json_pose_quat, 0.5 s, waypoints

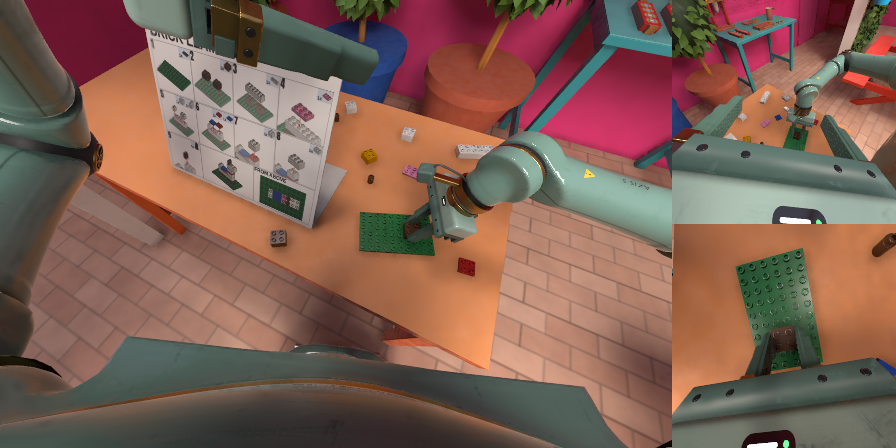R 436 -138 29, 0 38 -93, 100 3 1, 31. L 424 24 387, 34 -86 -39, -93 -25 -25, 110. Base. Camera 204 6 453, 47 4 -88, 9 -100 0
{"right": {"position": [0.436, -0.138, 0.029], "rotation": [0.133, -0.683, -0.705, -0.137], "gripper": 0.031}, "left": {"position": [0.424, 0.024, 0.387], "rotation": [0.246, 0.617, -0.559, 0.496], "gripper": 0.110}, "base": [0.000, 0.000, 0.000]}

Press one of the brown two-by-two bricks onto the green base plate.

{"right": {"position": [0.435, -0.138, 0.028], "rotation": [0.131, -0.684, -0.705, -0.132], "gripper": 0.046}, "left": {"position": [0.426, 0.024, 0.387]}}
